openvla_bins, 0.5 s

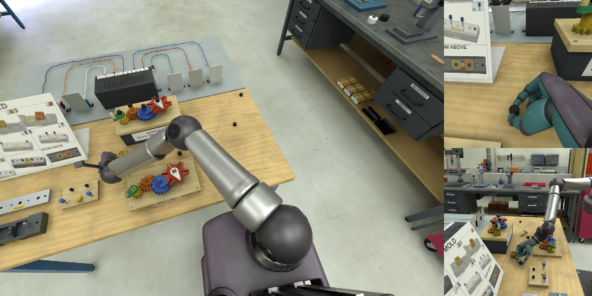R -540 85 893, -62 47 63, -9 -84 53, 7, tips 15 30 124, 16 60 125, 7 44 68, -10 40 60, -21 40 54. Base. Camera 832, 0 -53 -85

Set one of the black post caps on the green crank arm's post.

177 122 64 128 100 82 0 128 128 128 128 128 128 128 129 125 128 129 127 127 129 125 128 128 128
